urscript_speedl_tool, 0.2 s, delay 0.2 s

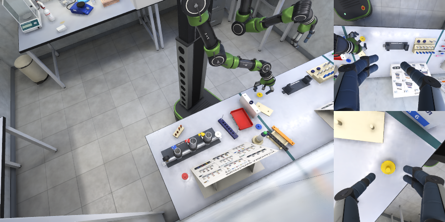R 578 1164 770, -1 100 -1, -87 0 50, 61, tips 0 -40 145, 12 38 147, -12 38 146. L 717 832 879, 17 98 -11, 92 -12 36, 48, tips 0 33 145, 12 -32 147, -12 -32 146. Base. Camera 1218, -9 87 48, 99 10 0

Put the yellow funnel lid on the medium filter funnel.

speedl(in_tool([0.003, 0.000, -0.003, 0.00, 0.00, 0.00]), a=5) # right
rq_move(132) # right
set_thumb([0.000, 0.000, 0.000]) # right
set_index([0.000, 0.000, 0.000]) # right
set_middle([0.000, 0.000, 0.000]) # right
speedl(in_tool([0.000, 0.000, 0.000, 0.00, 0.00, 0.00]), a=5) # left
rq_move(157) # left
set_thumb([0.000, 0.000, 0.000]) # left
set_index([0.000, 0.000, 0.000]) # left
set_middle([0.000, 0.000, 0.000]) # left
set_base([0.000, 0.000, 0.00])
